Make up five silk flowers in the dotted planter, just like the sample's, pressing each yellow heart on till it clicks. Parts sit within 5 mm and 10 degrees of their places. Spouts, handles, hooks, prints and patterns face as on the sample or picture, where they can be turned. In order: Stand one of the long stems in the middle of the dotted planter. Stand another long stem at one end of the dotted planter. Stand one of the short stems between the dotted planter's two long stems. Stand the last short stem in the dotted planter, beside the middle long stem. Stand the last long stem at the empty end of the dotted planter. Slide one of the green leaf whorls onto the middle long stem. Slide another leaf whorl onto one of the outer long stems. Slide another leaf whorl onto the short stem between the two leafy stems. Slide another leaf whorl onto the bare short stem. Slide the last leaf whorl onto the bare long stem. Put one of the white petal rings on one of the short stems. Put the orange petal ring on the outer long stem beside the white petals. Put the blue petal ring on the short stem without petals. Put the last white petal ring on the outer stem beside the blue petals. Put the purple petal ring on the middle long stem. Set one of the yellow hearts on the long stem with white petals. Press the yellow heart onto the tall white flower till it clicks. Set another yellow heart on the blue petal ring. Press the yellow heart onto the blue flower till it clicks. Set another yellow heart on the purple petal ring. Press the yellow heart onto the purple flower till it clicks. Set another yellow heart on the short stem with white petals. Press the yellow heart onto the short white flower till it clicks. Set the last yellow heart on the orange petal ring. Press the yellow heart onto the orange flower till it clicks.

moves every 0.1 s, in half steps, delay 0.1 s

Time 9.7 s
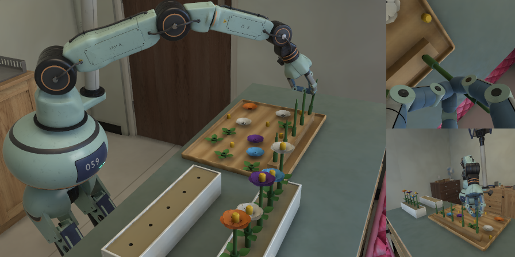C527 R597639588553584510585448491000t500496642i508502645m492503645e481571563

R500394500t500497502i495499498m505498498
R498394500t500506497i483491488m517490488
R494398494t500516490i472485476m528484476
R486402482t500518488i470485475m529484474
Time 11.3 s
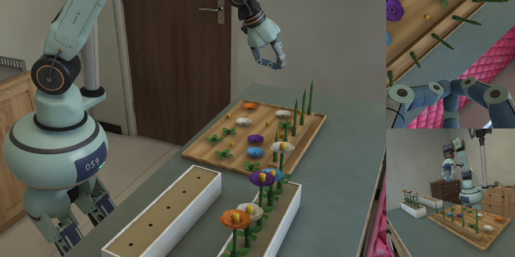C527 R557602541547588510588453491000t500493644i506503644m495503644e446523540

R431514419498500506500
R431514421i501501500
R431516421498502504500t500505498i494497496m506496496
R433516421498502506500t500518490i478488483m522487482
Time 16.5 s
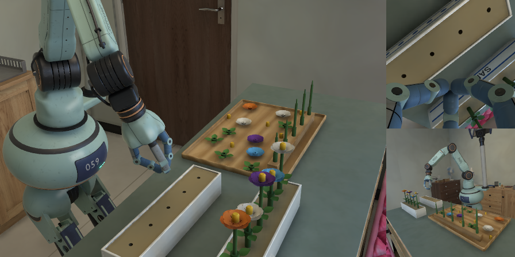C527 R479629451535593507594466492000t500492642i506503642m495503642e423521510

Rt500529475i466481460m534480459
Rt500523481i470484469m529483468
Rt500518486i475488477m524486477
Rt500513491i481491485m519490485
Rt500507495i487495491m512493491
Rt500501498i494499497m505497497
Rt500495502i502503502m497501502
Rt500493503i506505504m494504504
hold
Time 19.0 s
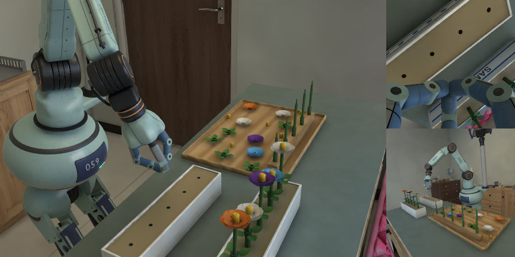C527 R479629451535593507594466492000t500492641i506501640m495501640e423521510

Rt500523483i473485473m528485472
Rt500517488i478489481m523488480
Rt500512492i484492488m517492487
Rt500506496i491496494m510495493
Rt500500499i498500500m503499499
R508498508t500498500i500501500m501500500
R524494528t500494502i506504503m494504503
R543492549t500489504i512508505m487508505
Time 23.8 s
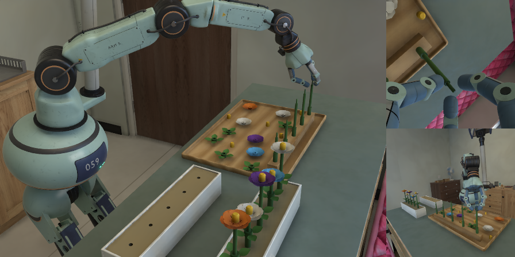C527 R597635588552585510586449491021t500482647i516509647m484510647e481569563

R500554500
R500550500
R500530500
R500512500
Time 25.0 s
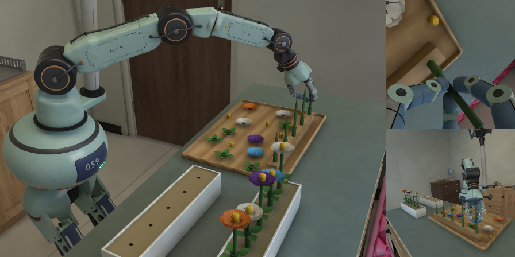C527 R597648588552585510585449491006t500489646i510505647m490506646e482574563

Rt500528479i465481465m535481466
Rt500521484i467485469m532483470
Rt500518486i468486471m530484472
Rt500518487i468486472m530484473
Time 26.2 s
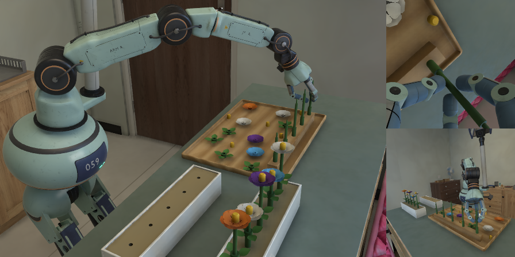C527 R597648588552585510585449491015t500484646i514508646m486507646e482574563

hold
hold
hold
hold
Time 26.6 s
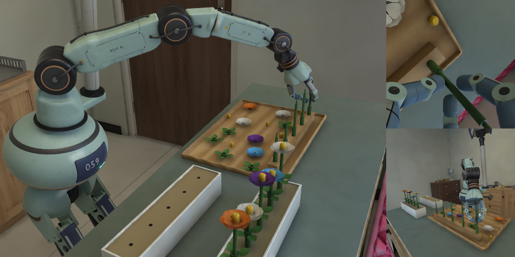C527 R597648588552585510585449491017t500483646i514508646m485508646e482574563

hold
hold
hold
hold
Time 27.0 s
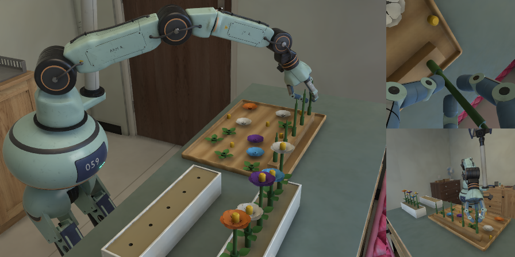C527 R597648588552585510585449491018t500483646i515508646m485508646e482574563

hold
hold
hold
hold
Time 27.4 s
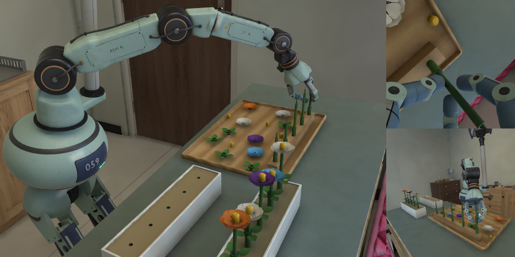C527 R597648588552585510585449491018t500483646i515508646m485508646e482574563

hold
hold
Rt500502500i498499500m502499500
Rt500504500i496498500m504498500
Rt500504500
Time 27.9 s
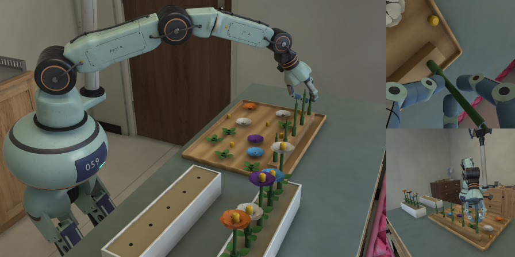C527 R597648588552585510585449491016t500484646i514508646m486508646e482574563

Rt500501499i498499499m502499499
Rt500513494i484491490m516491490
Rt500503499i496498498m504498498
Rt500514493i483490489m517490489
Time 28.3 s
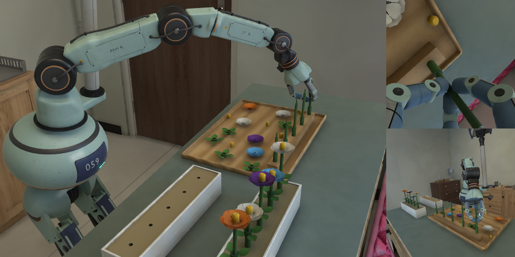C527 R597648588552585510585449491005t500489645i509505645m491505645e482574563

Rt500525483i470482473m530482473
Rt500529478i465480465m535480465
Rt500526481i467481468m533481468
Rt500524483i468482470m532481469
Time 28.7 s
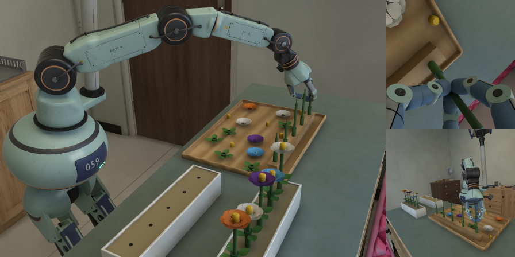C527 R597648588552585510586449491002t500492643i508504644m492505644e482574563

Ri467482469m533480468
Rt500519487i467490473
Rt500515490i468493476m528483474
R500496500500502500500t500511493i476493482m521489484
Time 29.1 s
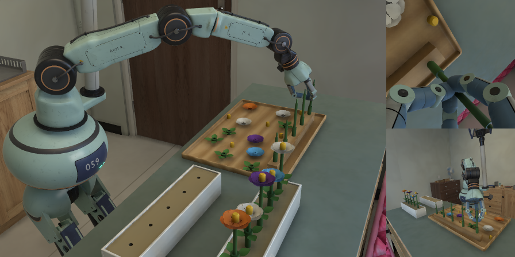C527 R597648588552585510585449491000t500496641i509499644m494502643e482574563

R500488500t500509495i478494485m518490487
R500482500t500490505i501506502m495503503
R500478500t500497502i492501497m505498498
R500484500t500506497i483495490m514492491
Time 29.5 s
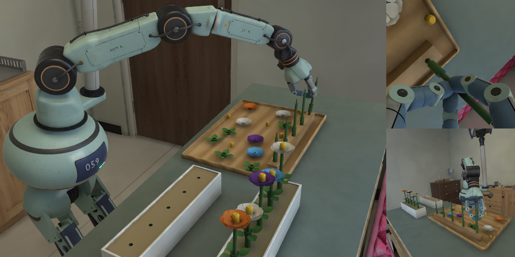C527 R597645588552585510585449491001t500493643i510501645m492504645e482573563

R500492500t500516490i475488481m523487482
Rt500514492i478490485m520489485
Rt500496503i503504503m495503503
Rt500493503i506506503m492505503
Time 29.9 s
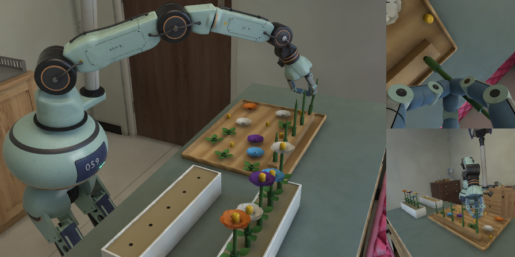C527 R597643588552585510585449491000t500493644i506501644m495503644e482572563

Rt500490502i509507502m490506502
Ri508507501
Ri508508502
hold
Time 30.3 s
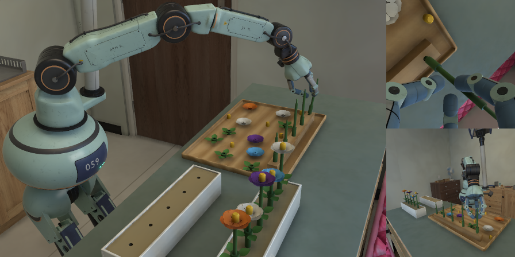C527 R597643588552585510585449491017t500483646i514507646m486508646e482572563

Ri502502501
Ri499499500
hold
hold
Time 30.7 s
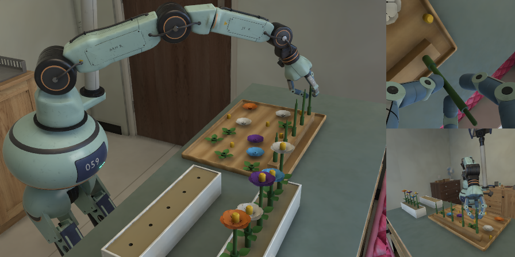C527 R597643588552585510585449491021t500482646i517510647m485509646e482572563

hold
hold
hold
hold
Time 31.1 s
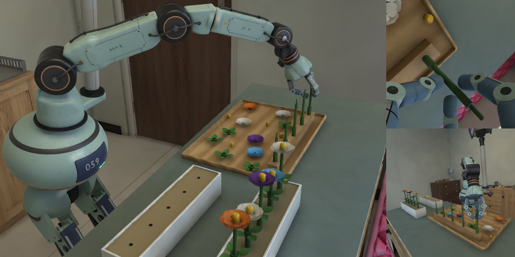C527 R597643588552585510585449491020t500482646i516509647m485509646e482572563

hold
hold
hold
hold
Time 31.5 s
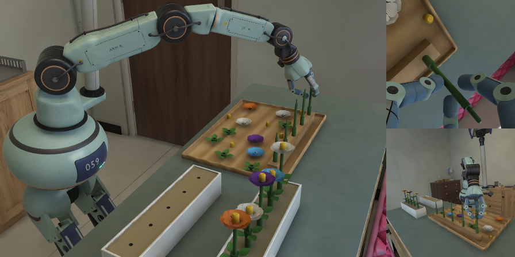C527 R597643588552585510585449491020t500482646i516509647m485509646e482572563

hold
hold
hold
hold
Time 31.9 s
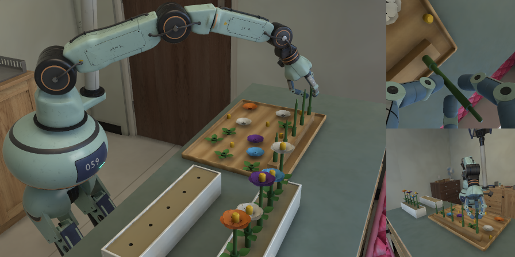C527 R597643588552585510585449491020t500482646i516509647m485509646e482572563

hold
hold
hold
hold
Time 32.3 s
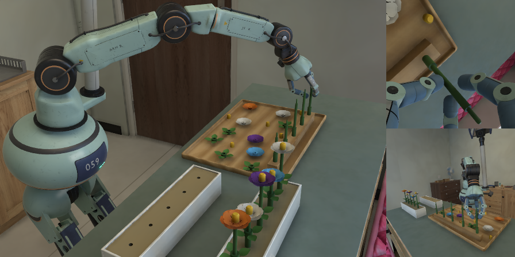C527 R597643588552585510585449491020t500482646i516509647m485509646e482572563

R498510500
R498520502502498500500
R500522502
R500518500
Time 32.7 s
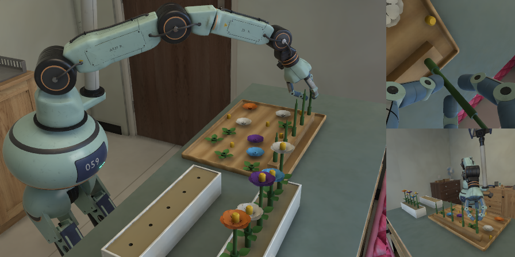C527 R597646588552585511585449491020t500482646i516509647m485509646e482573563

R500510500
hold
hold
Rt500504501i496497500m503498501
hold
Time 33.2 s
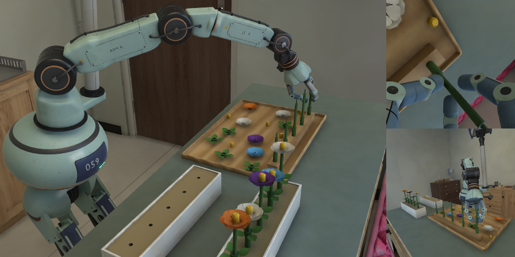C527 R597648588552585511585449491020t500482646i516509647m485509646e482574563

Rt500505500i495497500m504498500
Rt500506500i495497500m505497500
Rt500504498i496498498m504497498
Rt500505498i494497497m506496497
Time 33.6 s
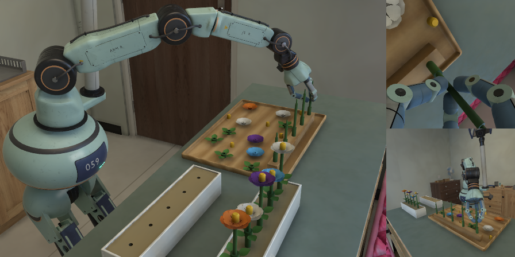C527 R597648588552585511585449491008t500489647i510506647m489506647e482574563

Rt500505498i494497497m506496497
Rm506497498
hold
hold
